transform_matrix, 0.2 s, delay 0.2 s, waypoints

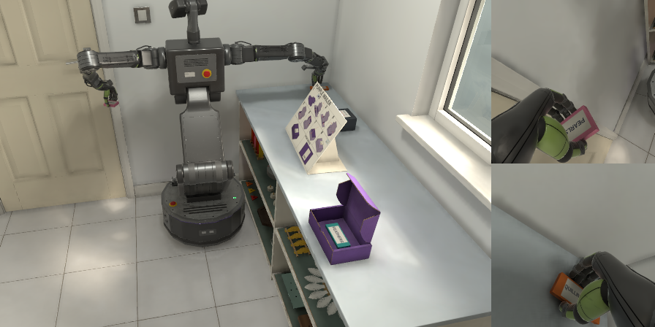R 297 -759 776, -2 -7 -100, 99 -13 -1, 42, tips 15 19 125, 21 79 126, 4 74 126, -12 75 122, -27 79 110. L 204 477 804, 0 -1 -100, -87 50 0, 45, tips 15 -17 124, 21 -77 125, 4 -77 125, -13 -77 122, -27 -74 109. Base. Camera -2101 117 1905, 81 -15 -56, -17 -99 1
right matrix: 0.128 0.992 -0.017 0.297 0.989 -0.129 -0.074 -0.759 -0.076 -0.008 -0.997 0.776; gripper: 0.042; thumb: 0.015 0.019 0.125; index: 0.021 0.079 0.126; middle: 0.004 0.074 0.126; ring: -0.012 0.075 0.122; little: -0.027 0.079 0.110
left matrix: -0.495 -0.869 -0.005 0.204 -0.869 0.495 -0.005 0.477 0.007 0.001 -1.000 0.804; gripper: 0.045; thumb: 0.015 -0.017 0.124; index: 0.021 -0.077 0.125; middle: 0.004 -0.077 0.125; ring: -0.013 -0.077 0.122; little: -0.027 -0.074 0.109
base: 0.000 0.000 0.000

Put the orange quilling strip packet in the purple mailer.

right matrix: 0.125 0.992 -0.030 0.295 0.989 -0.127 -0.074 -0.760 -0.077 -0.020 -0.997 0.794; gripper: 0.022; thumb: 0.015 0.028 0.123; index: 0.021 0.070 0.125; middle: 0.004 0.069 0.126; ring: -0.012 0.070 0.122; little: -0.027 0.069 0.109
left matrix: -0.505 -0.863 -0.008 0.204 -0.863 0.505 -0.001 0.477 0.005 0.006 -1.000 0.805; gripper: 0.030; thumb: 0.016 -0.037 0.120; index: 0.021 -0.066 0.123; middle: 0.004 -0.071 0.124; ring: -0.012 -0.073 0.121
